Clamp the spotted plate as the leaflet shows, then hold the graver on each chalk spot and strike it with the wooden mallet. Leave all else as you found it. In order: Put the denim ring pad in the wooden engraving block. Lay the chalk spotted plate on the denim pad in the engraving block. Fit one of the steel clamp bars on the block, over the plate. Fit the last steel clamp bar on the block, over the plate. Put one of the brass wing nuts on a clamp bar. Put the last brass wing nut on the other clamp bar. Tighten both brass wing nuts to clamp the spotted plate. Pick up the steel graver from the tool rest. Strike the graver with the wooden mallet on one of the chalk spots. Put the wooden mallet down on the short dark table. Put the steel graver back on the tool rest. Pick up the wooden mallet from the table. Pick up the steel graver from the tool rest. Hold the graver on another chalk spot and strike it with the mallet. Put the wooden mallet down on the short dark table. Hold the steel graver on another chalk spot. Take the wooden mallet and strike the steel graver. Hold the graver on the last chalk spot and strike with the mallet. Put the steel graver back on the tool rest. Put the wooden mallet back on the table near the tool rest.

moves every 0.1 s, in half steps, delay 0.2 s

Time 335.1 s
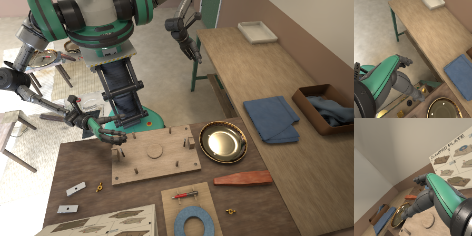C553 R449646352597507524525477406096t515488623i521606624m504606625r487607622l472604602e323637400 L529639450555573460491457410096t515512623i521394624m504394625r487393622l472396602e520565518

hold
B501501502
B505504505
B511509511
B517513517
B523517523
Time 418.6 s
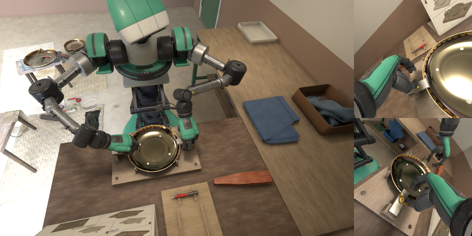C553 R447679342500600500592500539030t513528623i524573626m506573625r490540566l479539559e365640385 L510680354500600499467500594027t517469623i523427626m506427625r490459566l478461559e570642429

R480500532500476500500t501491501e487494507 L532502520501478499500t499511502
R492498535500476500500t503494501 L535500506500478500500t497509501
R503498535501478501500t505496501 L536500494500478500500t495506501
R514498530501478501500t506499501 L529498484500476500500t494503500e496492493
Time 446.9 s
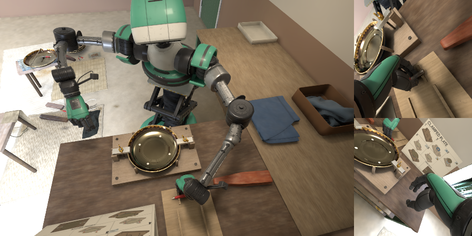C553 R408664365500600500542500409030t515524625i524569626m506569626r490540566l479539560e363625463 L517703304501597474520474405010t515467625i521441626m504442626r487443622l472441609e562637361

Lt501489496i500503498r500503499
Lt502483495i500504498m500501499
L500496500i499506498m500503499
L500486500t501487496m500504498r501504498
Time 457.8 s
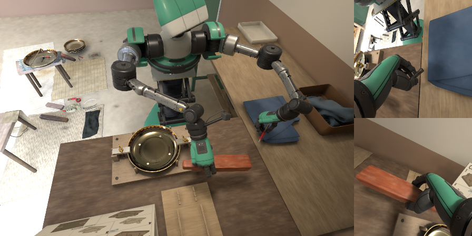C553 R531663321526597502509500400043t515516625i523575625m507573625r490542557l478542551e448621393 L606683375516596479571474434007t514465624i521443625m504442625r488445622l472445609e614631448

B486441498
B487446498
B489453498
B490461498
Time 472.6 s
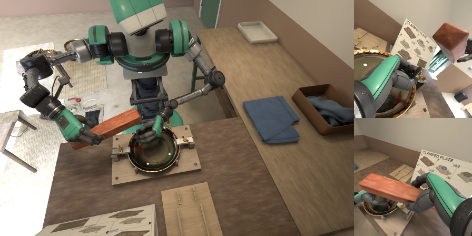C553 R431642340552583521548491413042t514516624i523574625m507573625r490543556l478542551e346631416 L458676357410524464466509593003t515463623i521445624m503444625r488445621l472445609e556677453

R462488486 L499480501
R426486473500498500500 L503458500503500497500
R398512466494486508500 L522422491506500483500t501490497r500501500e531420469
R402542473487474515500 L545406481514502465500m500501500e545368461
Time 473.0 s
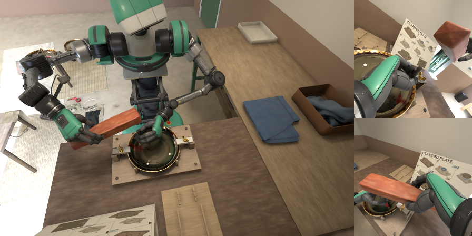C553 R429641339552583520549491413042t514516624i523574625m507573625r490543556l478542551e346631416 L458675357410524464466509593001t515461623i521446624m504444625r488446621l472446609e556676453

R437538485490478512500 L571418470522504450500i500503499l501501500
R476514495 L589446461528504439500t501503503i500500502m500502502r499502500l500501500
L599470457531504433500t500502503l500501500
L601484459531506433500t500501502i500502501m500503501r500502500
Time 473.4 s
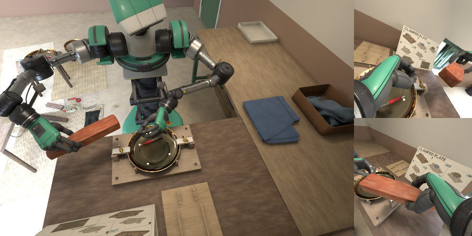C553 R410646333543588521559490420042t514516624i523574625m507572625r490543556l478542551e345632416 L466661354416545468468508595000t515456622i521447624m504446624r488447621l472446609e563654446

R499498501500500500500t506536489 L601502459531506433500t501498499m500501499
R499498501 L586510464526506440500t501492497i500506498m500503498
L549506479t502486495i500508497m500504498
L514502495505502487500t501490497i500506498
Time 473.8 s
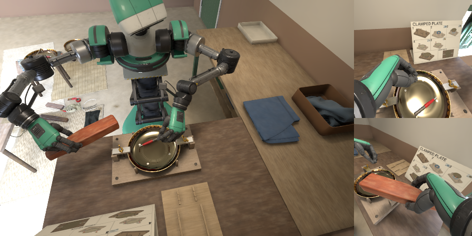C553 R410646333543588521560490421042t514516624i523574625m507573625r490543556l478542551e346632416 L488659345446583485474501596000t515459625i521447626m504449626r488449621l472447609e562634442

Lt501497499i500502499m500501500
hold
Li499503499
Li499502499
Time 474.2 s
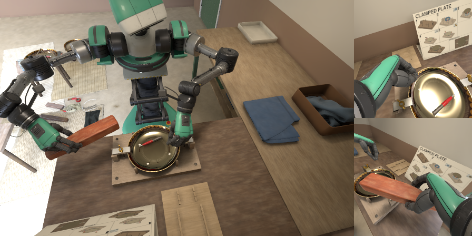C553 R410646333542588521560490421042t515516624i523574625m507572625r490543556l478542551e346632416 L495660343459591492476498597000t515456624i522447626m504449625r488449621l472447609e560631439

Lt500504501i500493502m500497501r500501499
L501498501t500522504i501481504m499484504r502510490l502503498
Lt499535503i502463502m500464504r503517470l509515483
Lt501541500i502460498m502454500r502512454l509518464
Lt501534497i501471496r501500458l504509457
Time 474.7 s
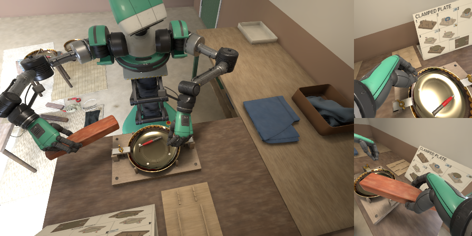C553 R410647333542588521560490421042t515516624i523574625m507572625r490543556l478542551e346632416 L495660343459591492476498597005t515462625i522440628m504445627r488452619l473448609e560631439

Lt501524495
Lt500513497i501488497m501489498l498495485
Li501491497r499499497l499498495
Lm500495499 B501499499
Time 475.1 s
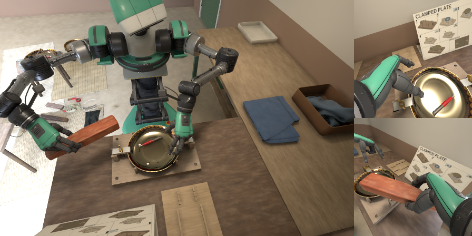C553 R410647333542588521560490421042t515516624i523574625m507572625r490543556l478542551e346632416 L495660343459591491476498597090t515507625i523404627m506400627r491461569l480463565e560631439

Rt504536490i499483496m499482493 Lm500499499 B506492496
B513481491
B521470486
B525464483
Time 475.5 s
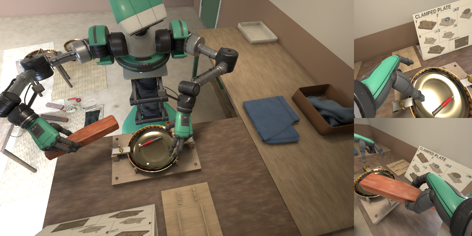C553 R409646333542588520560490421042t515516624i523574625m507572625r490543556l478542551e345632416 L494660342459591491476498597096t515512623i524399626m506394626r490460566l478461560e559631438

B525464483
B520471487
B511484492
hold
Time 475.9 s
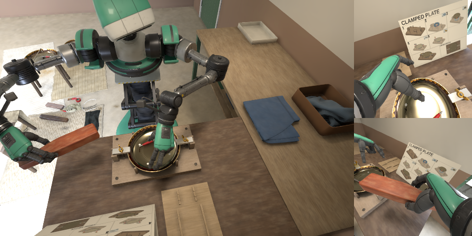C553 R390647322544588519556490418042t515516625i523574625m507572625r490543556l478542551e330632409 L475661328459591494480498598096t515512623i524399626m506394625r490460566l478461560e545631421

hold
hold
hold
hold
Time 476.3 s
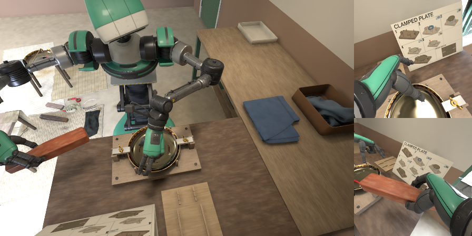C553 R385646321544588518555489417042t515516625i523574625m507572625r490543556l478542551e325632407 L470660325459591494482498598096t515512623i524399626m506394625r490460566l478461560e540631417

hold
hold
hold
hold
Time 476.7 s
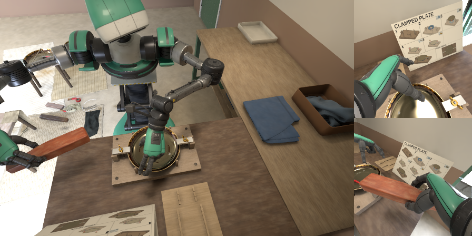C553 R384647320544588518555490417042t515516625i523574625m507572625r490543556l478542551e325632407 L469661324459591494482498598096t515512623i524399626m506394625r490460566l478461560e540631416

hold
R495542510501502499500 L501512521503518486500t500492501i500501500m500503500
R493586522501506499500 L503522541510536472500t500487501i500506499m500509500
R490614528501510499500 L501524545513548464500t500485501i500508499m500512500
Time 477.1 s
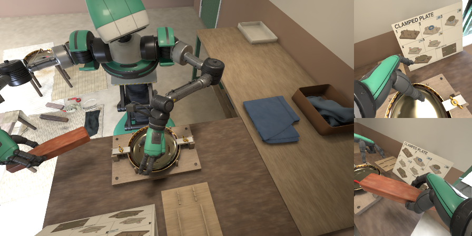C553 R384647320544588518555490417042t515516625i523574625m507572625r490543556l478542551e325632407 L469660325459591494482498598096t515512623i524399626m506394625r490460566l478461560e540631416

R490610528500512500500 L497516535514554462500t500487500m500512500
R490612528501514501500 L498514527514558465500t500487500i500508499m500512500
R490612528503514500500 L499514523514562468500t500486500i500512500m500512500
R492610527501510499500e483512532 L499514523514564471500t500486500i500513500m500512500e473490479
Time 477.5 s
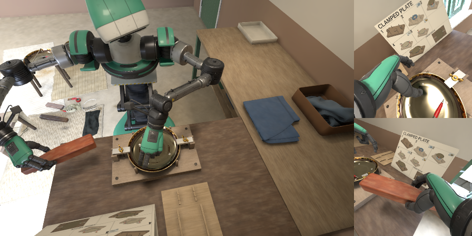C553 R383667325545588516550490414042t515516625i523574625m507572625r490543556l478542551e319638415 L471665333480598510511492599075t515497624i523408625m506406625r490460566l478461560e539630415

R492602524501506499500e488510522 L496514522514564474500t500488500i500513500m500512500e471490480
R494564517500504500500 L496512522512566478500t500491500i500512500m500512500
R498524507 L499512523513566482500t500502500i500501500m500502500
L500510524512568486500t500497499i500502500m500502499l501500499
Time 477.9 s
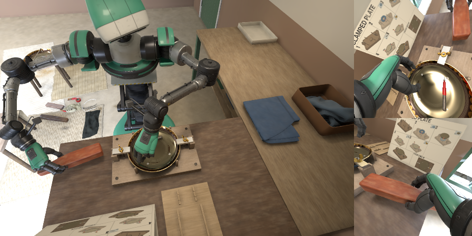C553 R381692330546588513543491410042t515516625i523574625m507572625r490543556l478542551e315642422 L471668338512597523553474581041t515479624i523424625m506422625r490460566l478461560e532629410

L500514524512568489500t499500500i500502500m500502500
R499496501 L499514523510568493500t500497500i500505500m500505500
L501512521510568496500t500498500i500504500e481504488
L500510524510570499500i500501500m500501500e483504491
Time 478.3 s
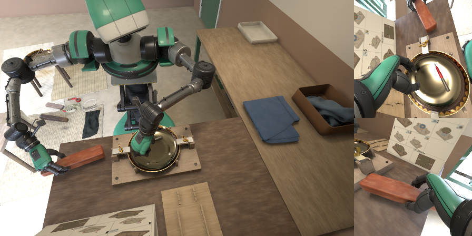C553 R381693330545588513543491410042t515516625i523574625m507572625r490543556l478542551e315642422 L472670342529593522578464550036t515477624i523427625m506426625r490460566l479461559e528630407

L503510524510570502500t501493498i500503499m500503499r500499499l500500499e485508492
L503512524511570506500t500499500i500501500m500501500r500499500l500500501e488514492
L505512526510568510500t500495499i500503499m500503499r500500499l500500499e492514494
L505512526509568513500t499503502i500499501m500500501r500500501l500500501e496516496
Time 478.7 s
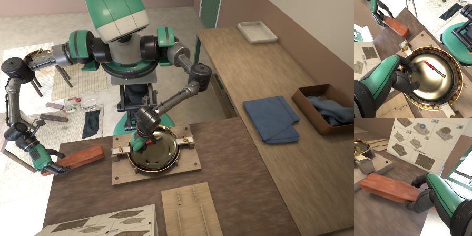C553 R381693330545588513543491410042t515516625i523574625m507572625r490543556l478542551e315642422 L472673347538592510592462499027t515473623i523431625m506430625r490460565l479461559e524632405

L506508524509568516500t500498500i500501500m500501500l500500499e496514498
L506514527509566519500t500503501i500499501m500500501l500500501e499518499
L507512526508566523500
L510516529507564526500
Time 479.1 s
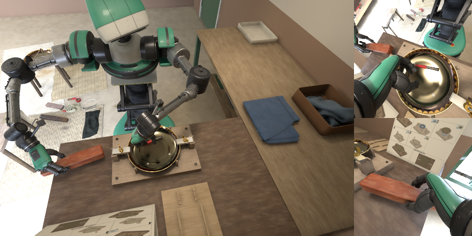C553 R381693330545588513543491410042t515516625i523574625m507572625r490543556l478542551e315642422 L473676352531595499584472453026t515473624i524432625m506431625r490460566l478461559e524635405

L511516533507562526500
L511522544506554524500e525510515
L511528553506544521500e534506523
L508520539504524513500e526504517
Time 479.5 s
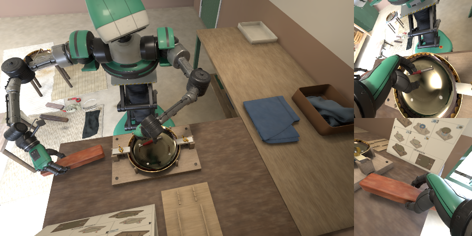C553 R381693330545588513543491410042t515516625i523574625m507572625r490543556l478542551e315642422 L474679357514599494563487423028t515475624i524431626m506431626r490460566l478461560e525639406

L505510517503508506500
hold
hold
R501514501 L501520499504500502500
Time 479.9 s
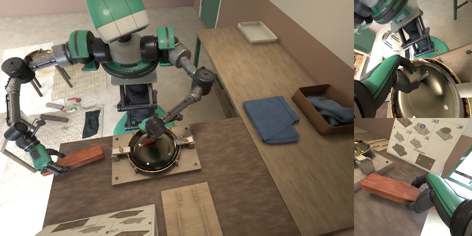C553 R381693330545588513543491410042t515516625i523574625m507572625r490543556l478542551e315642422 L476683364502600495547495412028t515475624i524431626m506431626r490460566l478461560e531640409

R501530501499500499500 L503540497508500503500
R501536501 L503546497508500503500
R501526499 L500534497
R501516501 L500520500
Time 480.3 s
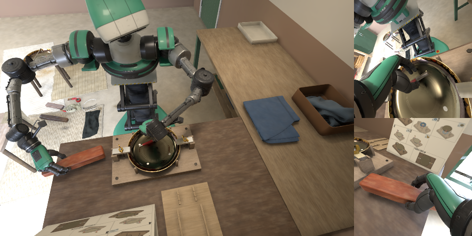C553 R381696331545588512543491410042t515516625i523574625m507572625r490543556l478542551e315643422 L476687364501600498547498412028t515475624i524431626m506431626r490460566l478461560e530642408

R500510503 L501512501
L501506501
R500500500
hold
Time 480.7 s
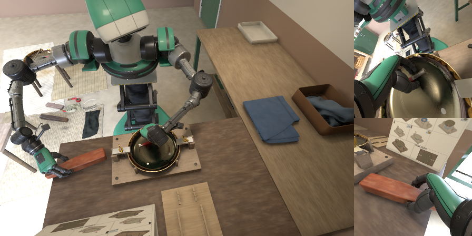C553 R381701330546588512543490410042t515516625i524574625m507572625r490543556l478542551e316644421 L476692363500600500547500412028t515475624i523432626m506431626r490460566l478461560e529645408

R500500500500500500500t503519497i500492499m499490497 Lt500494500i500505500m500505500
Rt500500501i499500500m500499500
Rt500499500i500501500m500501500 Li500506500m500506500
Rt500499500i500502500m500502500 Lt500495500i500507500m500506500
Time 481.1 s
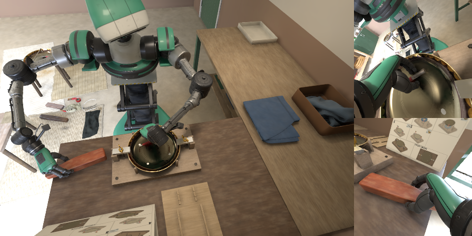C553 R381701330546588512543490410043t515516625i524574625m507572625r490543556l478542551e316644421 L476692363500600500547500412026t515474625i523432626m506432626r490460566l478461560e529645408

Rt500500499i500502500m500503500 Lt500496500i500507500m500506500
Rt500499499i500503500m500503500 Lt500496500i500508499m500506500
Rt500494499i500508500m500508500r500498503l500499503 Lt500495500i500510499m500506500
Rt500495500m500508500r500497504 Lt500500499i500509499m500501499
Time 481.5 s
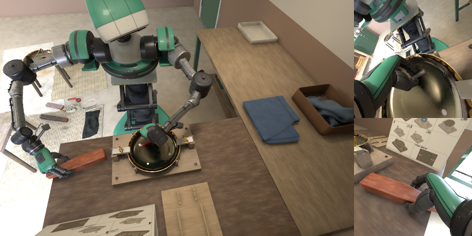C553 R381701330546588512543490410048t515513625i523577626m507575625r490543556l478542551e316644421 L475692364500600500547500412014t515467625i524436627m506440626r490460566l478461560e529645408

Rt500497500i500504500r500499505l501498506 Lt500497499i500502499m500502499
Rt500501500r500499503l500499503 Lt501490497i499503498m500504498r500500499l501500499
Rl500500503 Lt501484495i499504497m500507497r500500497l501500497
Rr500500502l500500502 Lt502483495i498506498
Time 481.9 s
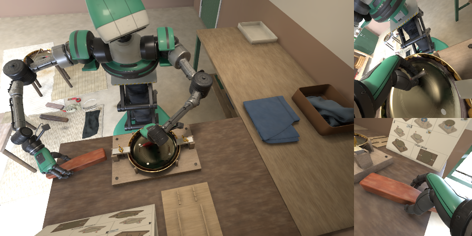C553 R381701330546588512543490410060t515508624i523584626m507583625r490541560l478540554e316644421 L476692364500600500547500412010t515468625i524443626m506442626r490460566l478461560e529645408

R501500501500500508500r500500502 L500500500i498507498m499507497r500500497l501500497
R504504502499498520500r500500502l501500502 L500494500r500500497l501499497
R506506503499498528500r500500502 L500486500
R506508503499498534500r500500502l501500501 L500478500t501486495m500508496r500500497l500500498
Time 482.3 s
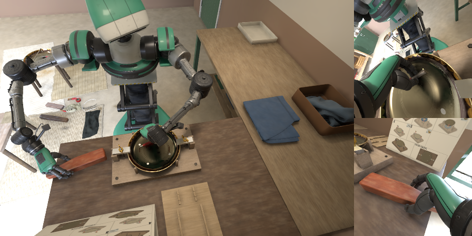C553 R381701330544589512543491410059t515510624i523584626m507583625r490541563l478540558e316644421 L476692363500600500547500412007t515465624i523442626m507443625r490460563l479461557e529645408

R503506503498498527500r500500502l500499501 L501464501i499508497r500499497l500500498e503480500
R503502500499498514500 L500444503e501472499
Rr500500501 L500446503r500499497l500499498e501476499
L499470501
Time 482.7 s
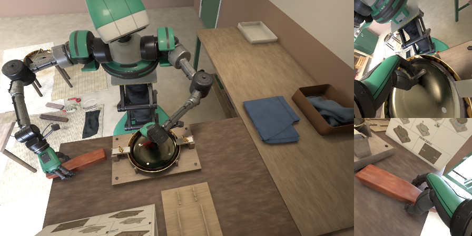C553 R381703331525596512545499411059t515510624i523584626m507583625r490540565l479540559e317643419 L476688363500600500547500412007t515465624i523442626m506443625r490460560l479460554e529643408

L500492500
Li499506498m499507497r500499499l500499499
hold
R498500504499502501500t500506500i500496500m500495500 L504498496500486500500
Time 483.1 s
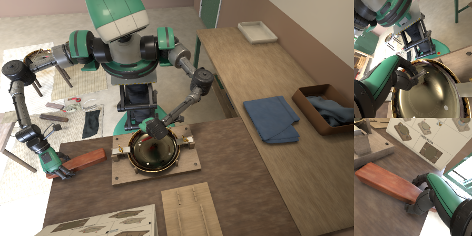C553 R381703331523596512546500411059t515510624i523584626m507583625r490540566l478539560e317643418 L476681363501600500547500412007t515465624i524443625m507443625r490459557l478459552e529640408

R498500507499504501500 L510496488499458501500r499499499
Ri500496500m500495500 L516492479499436501500
R503498503499504499500t500504500i500495500m500495500 L519488474499428499500e540494528
R501498501t500504500i500500499m500495500 L521486470499428499500e538490530
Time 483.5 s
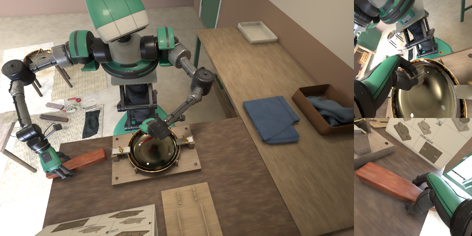C553 R381704332523597511544500410050t515514624i523580626m507579625r490540566l478539560e317642419 L477681362500600500562499422007t515465624i524442626m506443626r490458556l478458551e533641411

R499500501500500500500m500495500 L521484467499428499500e537492531
R499498501t500505500i500496500m500498500 L520482465497428500500e534492531
Rt501518497i499489499m499492498r500500498l501501498 L520482463497426500500
Rt502530492i499483497m499486495r500500497 L521484461499426499500
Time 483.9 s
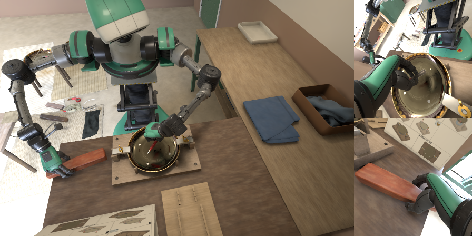C553 R381703332524597511543499410047t515516624i523580625m507576626r490540566l478539560e317643420 L481678355502600500593498462007t515465624i524442626m506443626r489457556l478458551e540639416

Rt503533490i499483496m499484494l501500497 L521486458499428499500
Rt503534489i499482496m500483494r500500497l501500497 L521486458499428499500
Rt503534490r500500497 L523486457499428499500e516482518
Rl500500498 L524488456501426499500e512478513
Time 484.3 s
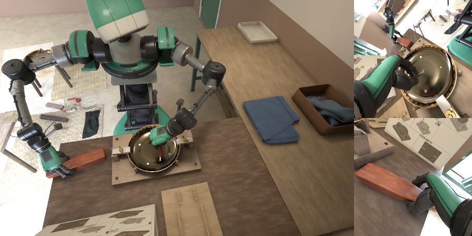C553 R381703332523597511544499410042t515519624i523577625m506575625r490540563l479540558e317642420 L485676348504600501600496507007t515465624i524442626m506443626r489457556l478458551e544638420

Rm499483495r500500497l500500498 L523490454501426499500
R500496500 L523494451500426497500
R500490500r500501497l500501498 L523496449500428497500
R499482501 L525500447501428499500
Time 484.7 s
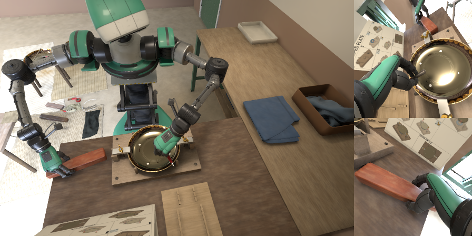C553 R381703332523597511543500410042t515519624i524577625m507575625r490540560l479540554e317643420 L490674338504600504579494561007t515465624i524442626m506443626r489457556l478458551e546634423

R499474501 L528504444501426499500e484480485
R500462500r499501498l500501498 L528510442501426499500
R500444500 L531516436500426497500
R500428500 L534532431501428499500
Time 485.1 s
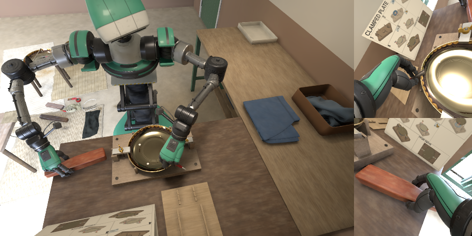C553 R381701332523597511544499410042t515519624i524576625m506575625r490541558l479541553e316642420 L495674328503600507545493589007t515465624i524442626m506443626r489457556l478458551e544631420

R500416500t504534489r500502499 L537548422501428499500
R501422501 L537568419501442499500
R501432501 L536586421500468497500
R500454500 L526578440
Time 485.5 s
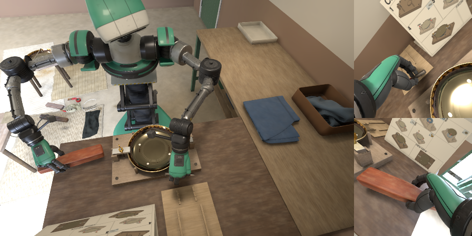C553 R381688332523597510543499410042t514518624i524576625m506575625r490542556l478541551e316639421 L501680314499600509496491600007t515465624i524442626m506443626r489457556l478458551e535631412

L514544471
R501492501
hold
R500496503
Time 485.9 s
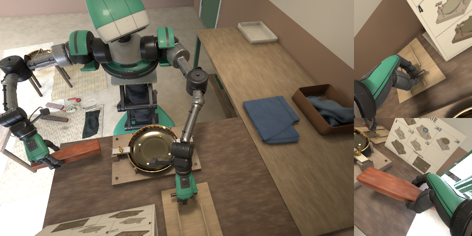C553 R381679331523597511544500410042t514519624i524576625m506575625r490543556l478541551e316638421 L506694301499600509482491598007t515465624i524442626m506443626r489457556l478458551e523638404

hold
hold
L500502500
hold
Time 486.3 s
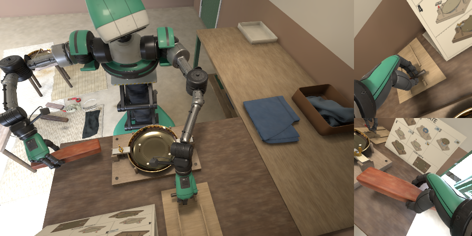C553 R381678332523597511544499410042t514519624i524576625m506575625r490543556l478541551e316638421 L506693301499600508482492598007t515465624i524442626m506443626r489457556l478458551e523638404

hold
hold
L500520500502498496500t502483494i499508497m500509496e490500495
Re500492500 L500538500503498492500t503480493i498510496m499510495
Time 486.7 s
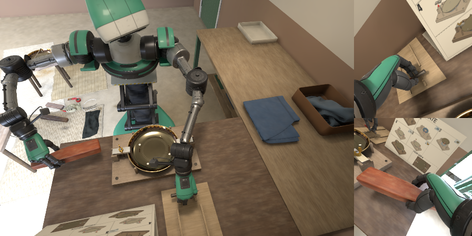C553 R381679332523597511544500410042t514519624i524576625m506575625r490543556l478541551e316638421 L506694301499600508482491598007t515465624i524442626m506443626r489457556l478458551e523638404

L499540501
L499528501m499510495
L501520501
L501516501t502485495i499507498m500507497
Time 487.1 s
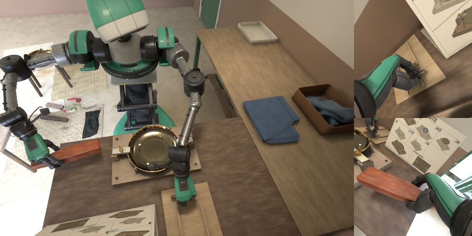C553 R381678332523597510544499410042t514519624i524576625m506575625r490543556l478541551e316637421 L506700301503599510481491598007t515465624i524443625m506443625r489457556l478458551e520639403

R500498500501500499500 L500516503501500499500t501494498i500502499m500502499
Lt500500499i500498501m499499500
Lt501500500i500497501m499498500
Lt501500500i500496501m499498500
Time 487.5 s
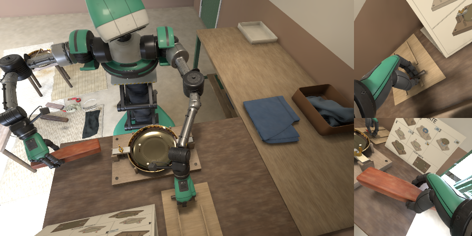C553 R381678332523597511544499410042t514519624i524576625m506575625r490543556l478541551e316637421 L506701301503600509481492598008t515466625i523444625m506443625r489457556l478458551e520640403

Lt501501500i500495501m500497500
Lt500505500i501490501m500494500r500501501l500501501
Li501489501m501495500r501503503l500501504
Lt500503500i501488502r500502506l500501503
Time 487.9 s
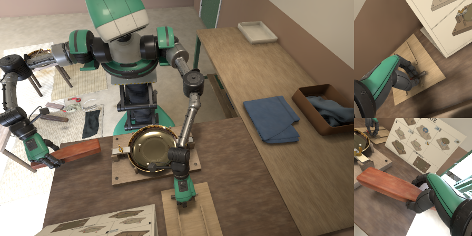C553 R381678332523597511544500410042t514519624i524576625m506575625r490543556l478541551e316637421 L506701301503600509481492598010t515468625i523444624m505441625r489457556l478458551e520640403

Li502487503r500501504l501501505
R501498499t505534489i498482496 L501512501503500497500i502486503r500500503l501501504
L499512501503500492500i502485504r500500502l501501504
L496512501503498486500t500499500i502485504r500500502
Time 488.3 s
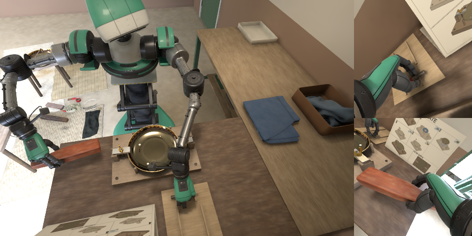C553 R381678332523597511544500410042t514519624i524576625m506575625r490543556l478541551e316637421 L506701301503600509481492598018t515472624i523441623m506436625r490460561l478460555e520640403

L496512501503498489500i502484504r500500502
L497514500503500494500t500496500i502490503m500503500r500500503l500500501
Lt500494500i501498502m500505500
Li501499502m500505500
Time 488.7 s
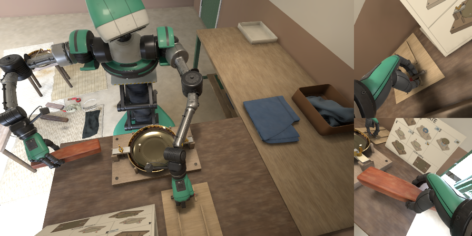C553 R381678332523597511544500410042t515519624i523577625m506575625r490543556l478541551e316637421 L506701302509599510479492598018t515471625i523439624m506436625r490460564l479461559e518639402

Lt500495500i501499502m500505500
Lt500495500i501500502m500505500
Lt499500500i501496502m500505500
Lt500498499i501496501m500501499
